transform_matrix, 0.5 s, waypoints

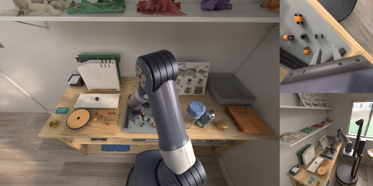R 381 176 75, -3 -2 -100, -83 55 1, 35. Base. Head 0 49. Camera 19 154 786, 66 0 -75, 0 -100 0
matrix: -0.550 -0.835 -0.033 0.381 -0.834 0.551 -0.025 0.176 0.039 0.014 -0.999 0.075; gripper: 0.035
base: 0.000 0.000 0.000
head: 0.001 0.849

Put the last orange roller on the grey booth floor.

matrix: -0.251 -0.968 -0.031 0.406 -0.968 0.251 -0.011 0.368 0.018 0.027 -0.999 0.079
